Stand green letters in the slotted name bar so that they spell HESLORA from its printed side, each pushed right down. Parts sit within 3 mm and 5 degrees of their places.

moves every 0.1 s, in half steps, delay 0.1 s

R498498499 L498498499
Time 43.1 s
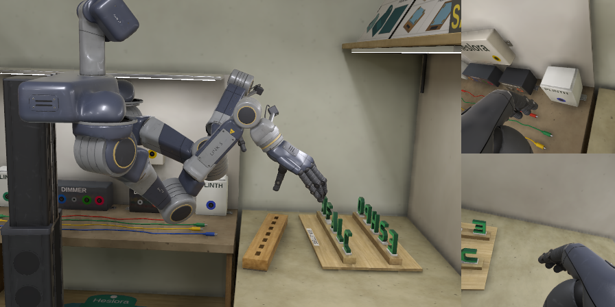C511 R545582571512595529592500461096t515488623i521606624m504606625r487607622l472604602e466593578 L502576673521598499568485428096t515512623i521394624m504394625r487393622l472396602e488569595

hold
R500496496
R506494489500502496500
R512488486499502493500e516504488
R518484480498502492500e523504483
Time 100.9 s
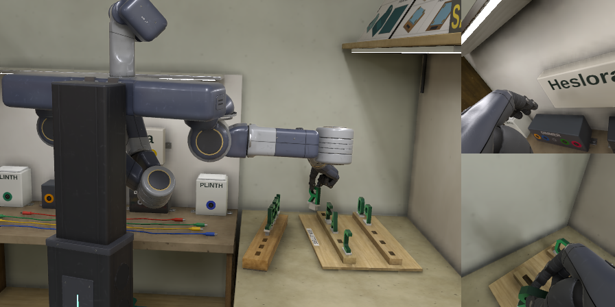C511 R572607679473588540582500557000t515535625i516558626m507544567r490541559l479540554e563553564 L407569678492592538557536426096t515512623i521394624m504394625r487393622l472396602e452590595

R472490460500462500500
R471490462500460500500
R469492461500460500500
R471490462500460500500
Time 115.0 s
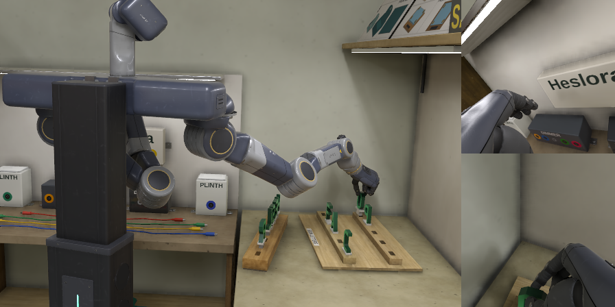C511 R618614697500586550600500501002t515534624i516557626m506544567r490541560l479540554e547582606 L407569678492592538557536426096t515512623i521394624m504394625r487393622l472396602e452590595

R479410482500504500500
R462410469500504500500
R443432452500504500500
R427462438
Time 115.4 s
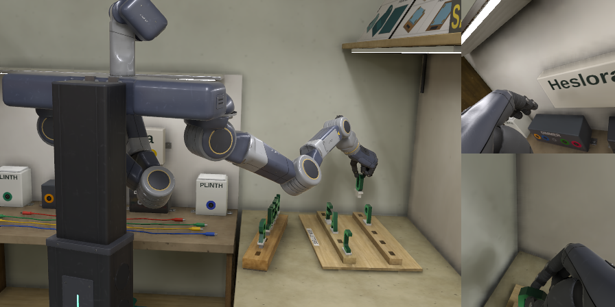C511 R612595693502586550600499498002t515534624i516557626m506544567r490541560l479540554e549583602 L407569678492592538557535426096t515512623i521394624m504394625r487393622l472396602e452590595

R419488431499504502500
R416502432
R426506440499502502500
R440504453
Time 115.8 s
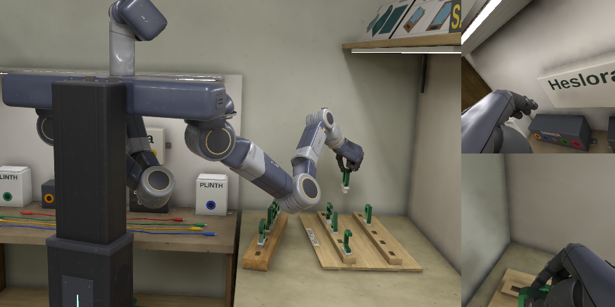C511 R597592680503586551600499495002t515534624i516557626m506544567r490541560l479540554e546593594 L407569678492592538557536426096t515512623i521394624m504394625r487393622l472396602e452590595

R461502471
R481502487
hold
hold
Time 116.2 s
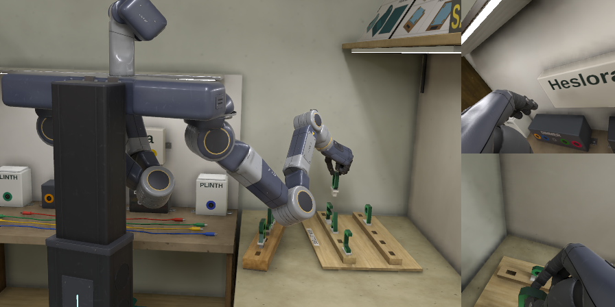C511 R589593673503586550600500495002t515534624i516557626m506544567r490541560l479540554e543598589 L407569678492592538557535426096t515512623i521394624m504394625r487393622l472396602e452590595

hold
B498504498
B492514493
B485528486
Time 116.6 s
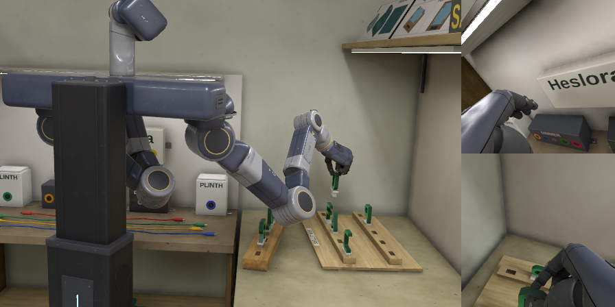C511 R589594672502587550600500495002t515534624i516557626m506544567r490541560l479540554e541598588 L407569678492592538557536426096t515512623i521394624m504394625r487393622l472396602e449590594

B479540480
Rt502507499r499501499 B476548476
B474550475
B475548477
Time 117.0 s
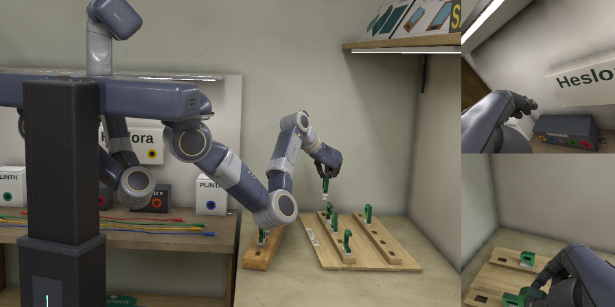C511 R574593659506586550599500488002t516534624i516557626m506544567r490541559l479540554e520598577 L393569676495592539552535423096t515512623i521394624m504394625r487393622l472396602e430589590

B479541480
B485530484
B491517491
hold
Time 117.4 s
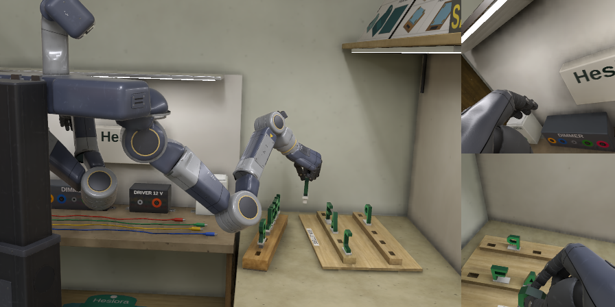C511 R560593648509586549598500483002t516534625i516557626m506544567r490542559l479540554e505598571 L380570675497592539548535420096t515512623i521394624m504394625r487393622l472396602e415590587

hold
hold
hold
hold
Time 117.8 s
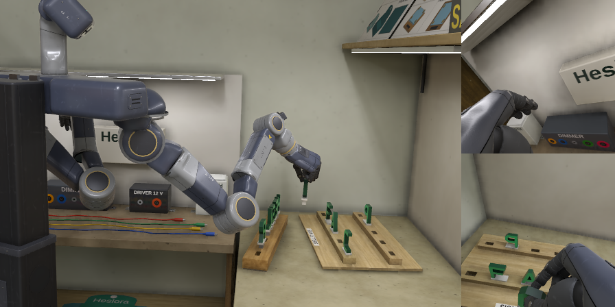C511 R562594648508587549598500483002t516534625i516557626m506544567r490542559l479540554e505598571 L382569675496592539548536420096t515512623i521394624m504394625r487393622l472396602e415590587

hold
hold
hold
hold
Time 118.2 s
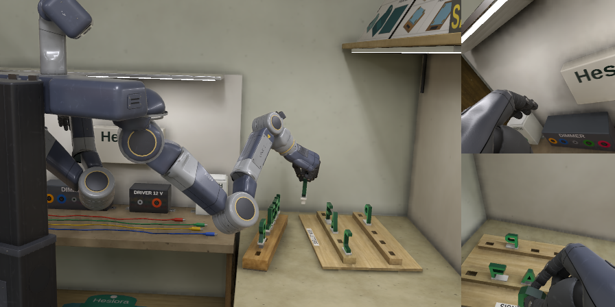C511 R561593648509586550598500483002t516534625i516557626m506544567r490542559l479540554e505598571 L381569675497592539548535420096t515512623i521394624m504394625r487393622l472396602e415590587

hold
R478496487
R457494474500502500500
R439490460500504500500
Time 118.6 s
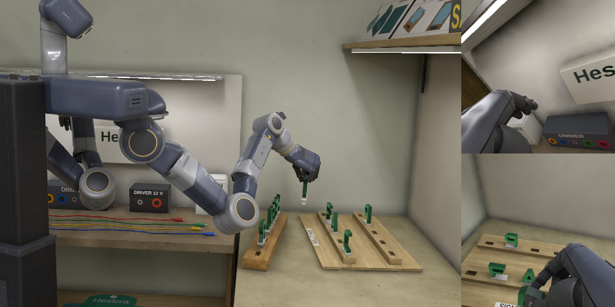C511 R559593647509586550599500483002t516534625i516557626m506544567r490542559l479540554e505599570 L381569675496592539548536420096t515512623i521394624m504394625r487393622l472396602e415590587

R426488453500504500500
R417486449500504500500e480524479
R416490445498504500500
R418506447498504500500
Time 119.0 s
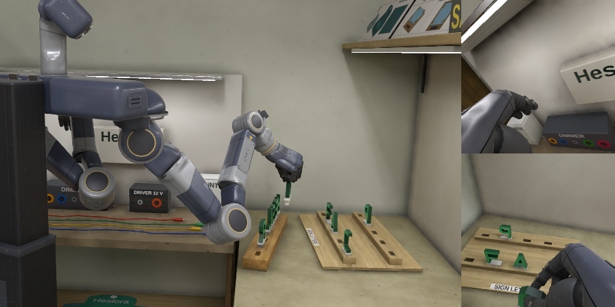C511 R543591636511586550598500479002t516534625i516557626m506544567r490542559l479540554e499606565 L381569675497592539548535420096t515512623i521394624m504394625r487393622l472396602e415590587

R426528453500504502500t500506498i501493498
R450558468
R477580485e420550464
R491580496e423540469
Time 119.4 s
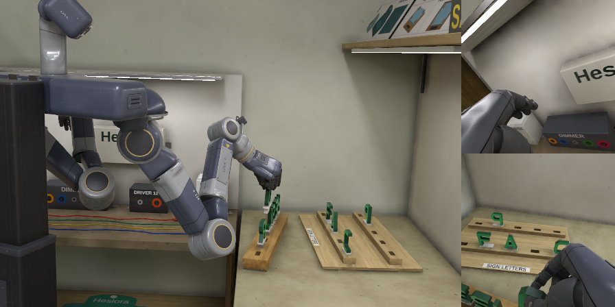C511 R530600628511586549597500477002t516534625i516557626m506544567r490542559l479540554e484617558 L381569675497592539548535420096t515512623i521394624m504394625r487393622l472396602e415590587

R496566499e435530479
R498550500e449522489
R498534500e463514492
R496518499
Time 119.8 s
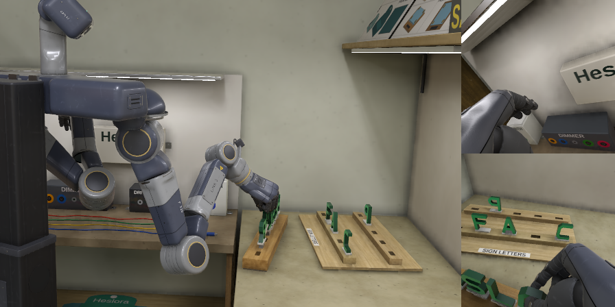C511 R530614628511587549597500477002t516534624i516557626m506544567r490542559l479540554e472622555 L381569675497592539548535420096t515512623i521394624m504394625r487393622l472396602e415590587

hold
R498498498
hold
hold
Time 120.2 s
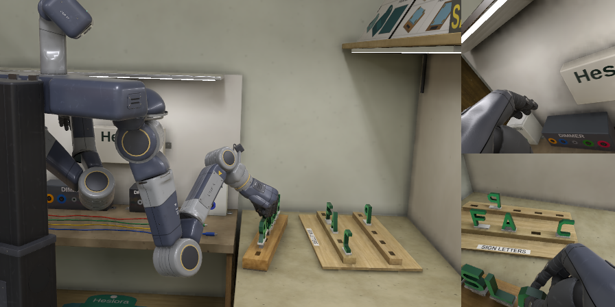C511 R530615628511587549597500477002t516534624i516557626m506544567r490542559l479540554e471622555 L381569675497592539548536420096t515512623i521394624m504394625r487393622l472396602e415590587

hold
R496498499497504495500
R496498499496506491500
R496502499
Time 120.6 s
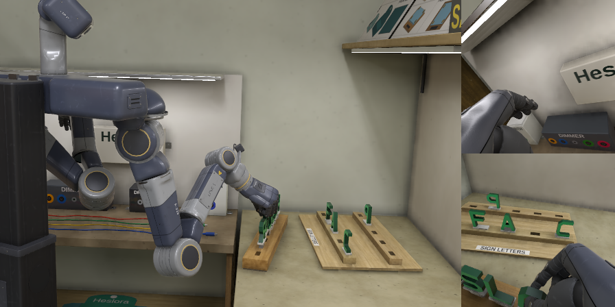C511 R530615627513587548597499476002t516534624i516557626m506544567r490542559l479540554e471622555 L381569675497592539548536420096t515512623i521394624m504394625r487393622l472396602e415590587

R498504500
R498508500
R498510498
R497508497
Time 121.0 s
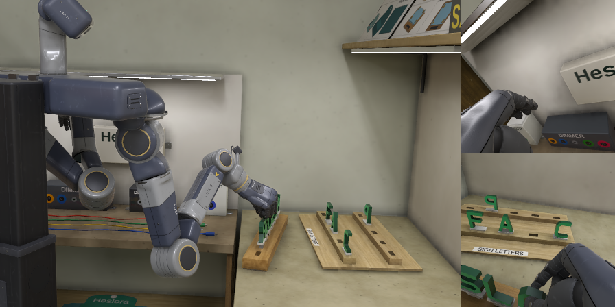C511 R530617628516587547597496475002t516534624i516557626m506544567r490542559l479540554e468623555 L381569675497592539548536420096t515512623i521394624m504394625r487393622l472396602e415590587

hold
hold
hold
R498500500t500504499i501495498
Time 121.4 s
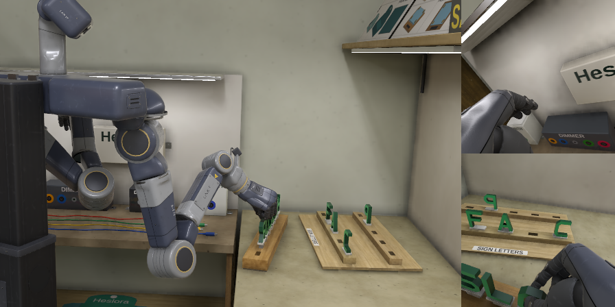C511 R530617627516587547597496475001t516534624i516557626m506544567r490542559l479540554e468623555 L381569675497592539548535420096t515512623i521394624m504394625r487393622l472396602e415590587

Rt500501500i500498500
R498498500t500499500i500501500
R498494500t500498500i500502500
R503476503t500497500i500503500
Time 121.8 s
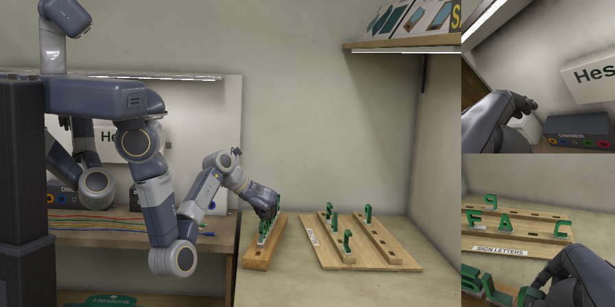C511 R530617627516587547597496475004t516532625i516558626m506544567r490542559l479540554e469623555 L381569675497592539548536420096t515512623i521394624m504394625r487393622l472396602e415590587

R515458507498498500500t500496500i499504500
R543456520491494502500t500489500i499513500m500500502r500499503l500500502
R571464532487490505500t499488500i499515500m500499504r500498503e612444523
R587474540487488505500t499492499i499512499m500498504r500498504e603438527
